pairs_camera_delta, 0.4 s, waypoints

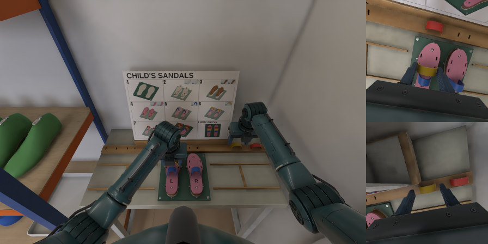R 238 86 739, 0 58 81, 100 0 0, 62. L -42 154 655, 1 58 82, 100 0 -1, 49. Base. Head 0 43. Camera 625, 0 -73 -68

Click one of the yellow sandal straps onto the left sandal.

R: position x=+0 y=+0 z=+0 | L: position x=+1 y=+2 z=+1 rotation rx=+0.0 ry=+0.1 rz=+0.0 grip=-4 | base forward=+0 left=+0 turn_left=+0.0 | head pan=-0.1 tilt=+0.0
